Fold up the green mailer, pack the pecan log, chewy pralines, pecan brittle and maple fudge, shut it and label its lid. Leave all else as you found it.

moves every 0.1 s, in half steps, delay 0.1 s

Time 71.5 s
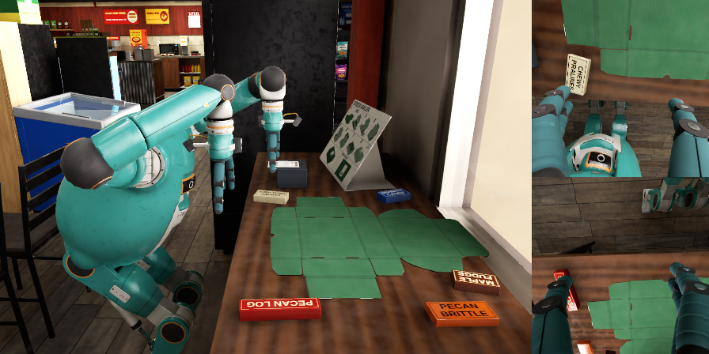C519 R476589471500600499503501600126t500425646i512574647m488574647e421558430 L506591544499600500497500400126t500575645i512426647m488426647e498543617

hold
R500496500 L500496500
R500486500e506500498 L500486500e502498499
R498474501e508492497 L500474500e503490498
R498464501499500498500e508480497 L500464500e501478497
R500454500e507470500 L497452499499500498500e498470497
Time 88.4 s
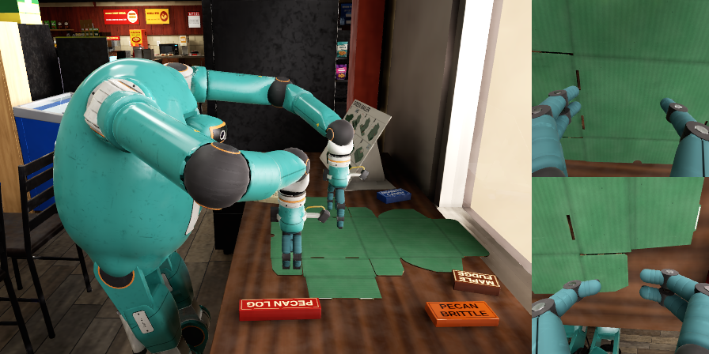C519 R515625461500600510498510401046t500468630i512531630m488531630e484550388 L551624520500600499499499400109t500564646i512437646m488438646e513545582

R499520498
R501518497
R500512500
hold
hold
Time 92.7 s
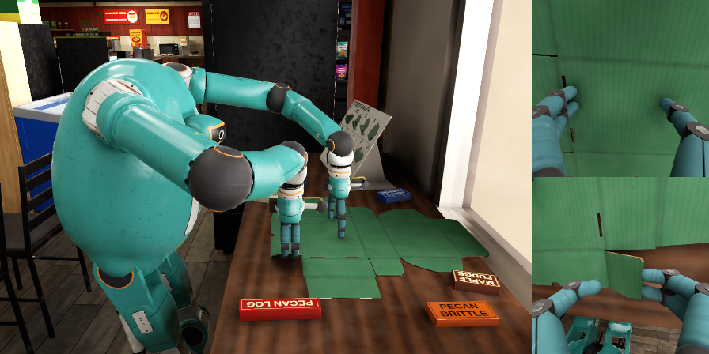C519 R514621470501598519498519402047t500468629i512532631m488532631e486552390 L552631518501600499499499400111t500563645i512435646m488435645e513550578

R504544466508500502500
R502540474i500499499
R503534486i500503501m500503501
R504524499i500505501m500505501
R504512509m500506501
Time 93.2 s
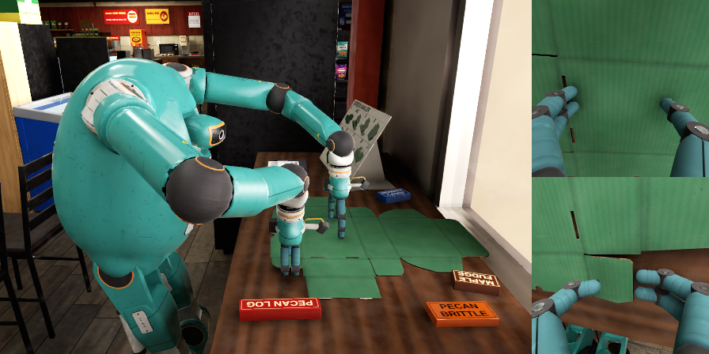C519 R514630464501597525498525403041t500468629i512527629m488525629e479555385 L552631518500600499499499400111t500563645i512435646m488435645e513550579

R504506517500500500500m500504501
R505502525i500501501
R505486535t500499501m500500501e525498519
R505462543497500499500t500505500i500495499m500495499e534486525
R504448553493500500500t500513496i500489496m500488496
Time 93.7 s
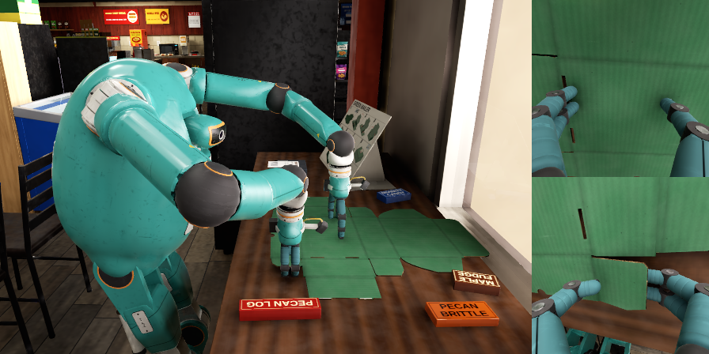C519 R514630469501597525498525403047t500467630i512531631m488531631e483557388 L552631518500600499499499400111t500563645i512435646m488435645e513550579

R504448560489500502500t500520492i500483493m500483493
R503462568488500503500t500499500i500501501m500501501
R504484574487500502500t500492503i500507504m500507503
R504506577487500499500i500511505m500511504
R504524574488500501500i500507503m500507503
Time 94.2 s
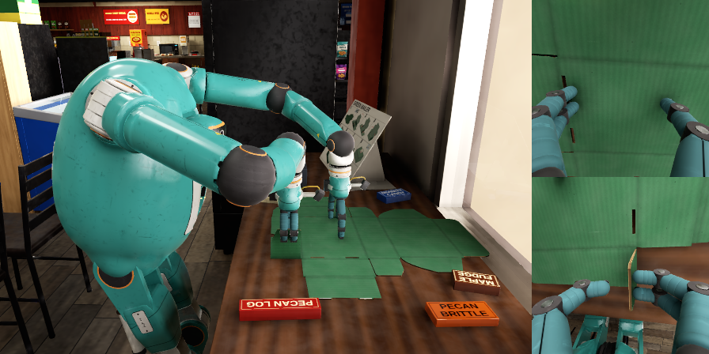C519 R514619486500599516498516401032t500476628i512525629m488525629e496555403 L552631518500600499499499400111t500563645i512435646m488435645e513550579

R505542564491500501500i500502500
R506556552
R505550533i500498499
R505528514i500498499m500499499
Rm500498499
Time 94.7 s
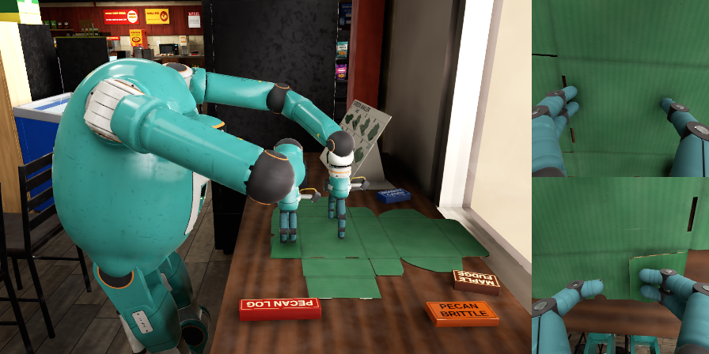C519 R514629501500600510498510400043t500471629i512530631m488532632e503563421 L552631518500600499499499400111t500563645i512435646m488435645e513550579

Rm500497499
R503502501m500497499
hold
Rm500498499
hold
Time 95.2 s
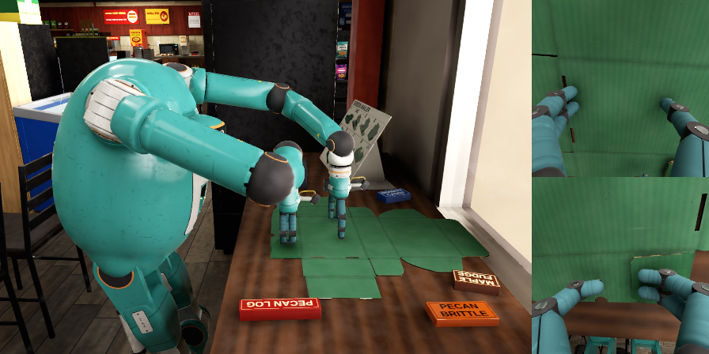C519 R514630501501599510498510401041t500471629i512528630m488529631e503563421 L552631518500600499499499400111t500563645i512435646m488435645e513550579

hold
Rm500499500
hold
R507504500
R509504499m500500501
hold
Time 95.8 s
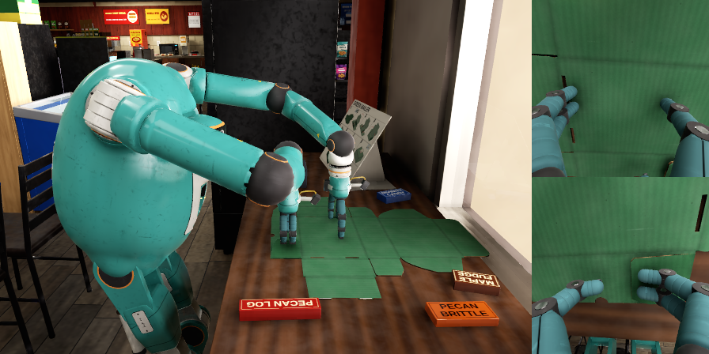C519 R514630501501599510498510401040t500471629i512528630m488527630e503563421 L552631518500600499499499400111t500563645i512435646m488435645e513550579

hold
R504484488496500501500t500501500i500499500m500499500
R504464473491500501500t500502499i500498499m500498499
R503460462491500501500t500509497i500493498m500492498
R501470458t500512495i500490497m500490496
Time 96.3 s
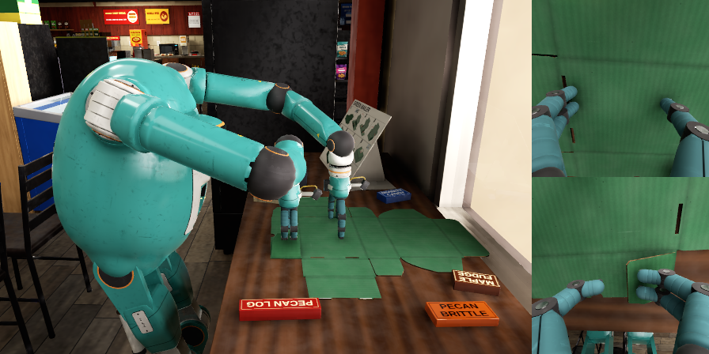C519 R515625497501600506498506400037t500472629i512527630m488526630e504560420 L552631518500600499499499400111t500563645i512435646m488435645e513550579

R501480456t500514494i500489496m500489495
R503486454t500508498i500492498m500492498
R502494453t500507498i500493498m500493498
R502498453t500505500i500495500m500495500
R504502466499500498500t500495505i500502504m500502504
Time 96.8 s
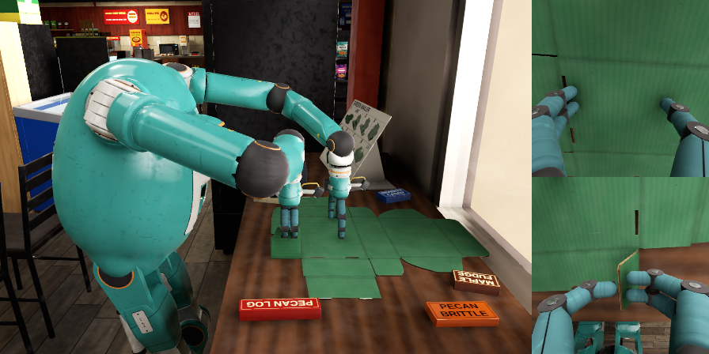C519 R514621485501600505498505400009t500488624i512514626m488513626e500555409 L552631518500600499499499400111t500563645i512435646m488435645e513550579

R503502479497500495500t500496504i500502503m500502503
R503504486496500493500t500504500i500495500m500495500
R503502491496500491500t500503502i500497502m500497502
R503502493496500491500i500497502
R504504495496500491500t500500501i500501501m500501501
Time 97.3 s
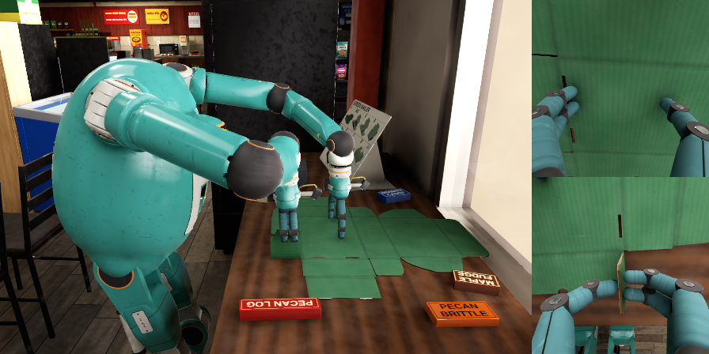C519 R514621480507600502498503400005t500489628i512512629m488511629e498554405 L552631518500600499499499400111t500563645i512435646m488435645e513550579

R505504497496500491500t500507496i500494497m500495497
R504504499496500491500t500504500i500495500m500496500
Rt500503502i500496501
Rt500501500i500499500m500499500
Rt500509493i500494495m500493495
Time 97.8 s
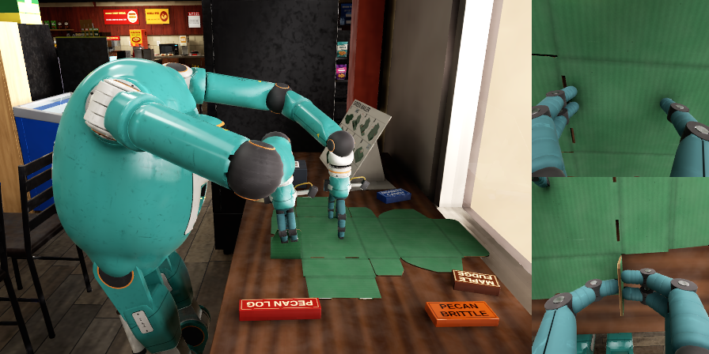C519 R515621479515599500498500400000t500492629i512509630m488509630e498554405 L552631518500600499499499400111t500563645i512435646m488435645e513550579

Rt500515487i500488491m500488491
Rt500516487i500487491m500486491
Rt500517488i500486492m500485492
L498532504
Rt500517487m500485491 L499506503t500501500i500502501m500502501
R505502497i500485491 L500480500t500503500i500500501m500500501
R505502479 L502476484503500501500t500503500i500498501m500498501
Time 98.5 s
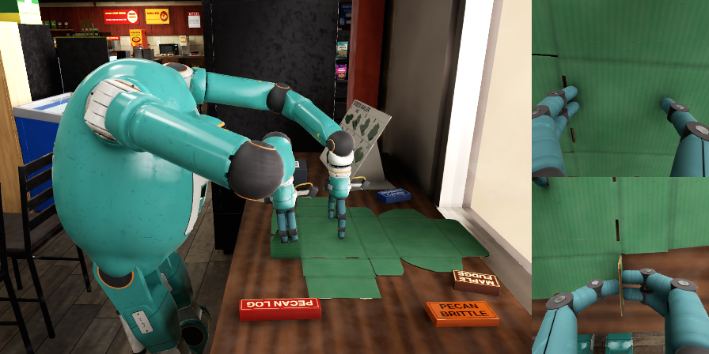C519 R515621479514599500499500400000t500493628i512508629m488509629e498554405 L552631519500600500499500400111t500564645i512436646m488436646e513550579

R504504466 L504484471i500498500
R501504473 L500500476
R499504488 L499504491
R500504500498502501500
hold
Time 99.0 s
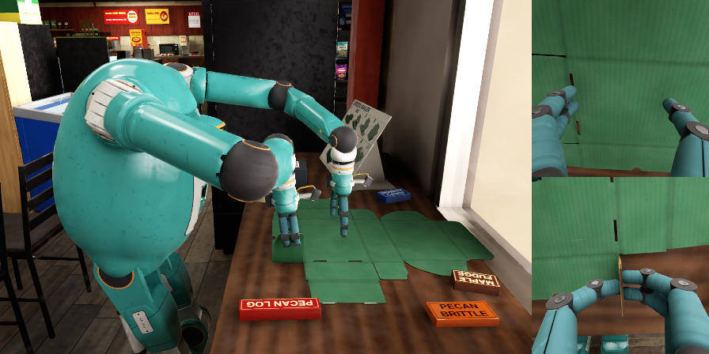C519 R516621474515599500499500400000t500493628i512508630m488508630e495552401 L553627514500600501498501400116t500567645i512434647m488434647e514547575

hold
L499506498
hold
R497504499
R494506499
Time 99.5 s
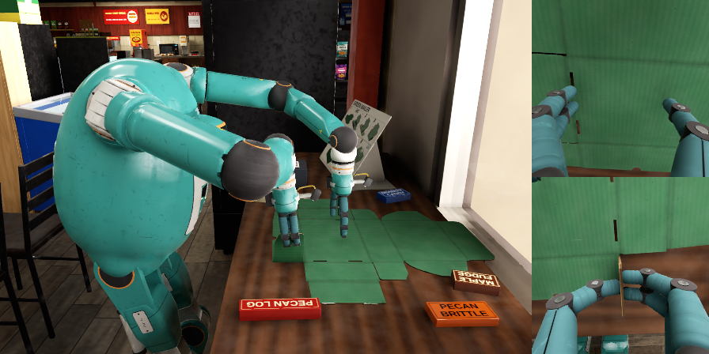C519 R516621474515599499498499400000t500493628i512508630m488508630e496552401 L552627514500600501499501400116t500567645i512434646m488434647e514548575

hold
hold
hold
Lt500499500i500501500
L500510500500502500500t500495501i500503501m500502501
L502520499498502501500t500487502i500509502m500508502
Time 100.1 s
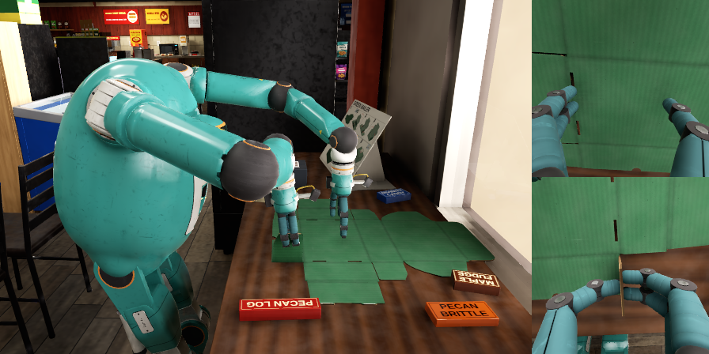C519 R515621474515599499498500400000t500493628i512508630m488508630e495552401 L552627514500600501499501400115t500567645i512435647m488434647e514548575

L501524497t500495501i500504501m500503501
L501520497t500488502i500510502m500509502
L500518500t500506499i500497499m500496499
L500524500t500498500i500503500m500503500
L498530501t500492501i500508501m500508501
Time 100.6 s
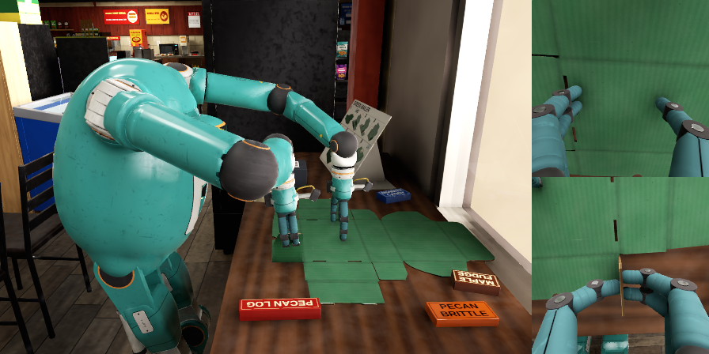C519 R515621474515599499498499400000t500493628i512508630m488508630e495552401 L553630514500600500498500400101t500557647i512440648m488439648e514550574

L499532503t500494501i500507501m500508501
L499534503t500497501i500505501m500507501
Lt500499500i500503500m500505500
Lt500501500i500502500m500504500
Lt500503500i500501501m500503501
R504502499 Lt500504500i500500501m500502501
hold
